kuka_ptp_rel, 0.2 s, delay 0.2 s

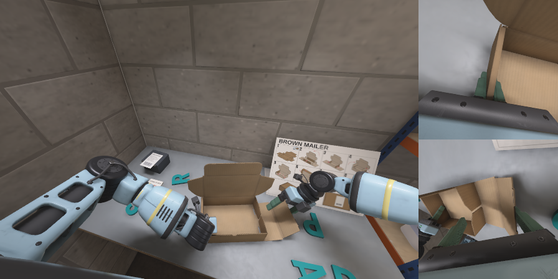R joints 85 54 -106 92 112 -51 16, 429 -246 85, -6 48 -87, 13 -86 -49, 101. L joints 80 17 -121 110 31 -78 123, 375 72 24, 51 7 -86, 15 -99 1, 9. Torso joints 519. Base. Camera 96 10 659, 81 9 -58, 11 -99 0

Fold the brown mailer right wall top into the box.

R: PTP_REL {A1 2.37, A2 -0.78, A3 -0.22, A4 3.30, A5 -2.59, A6 -0.32, A7 5.82}
R: GRIP(90.0)
L: GRIP(0.2)
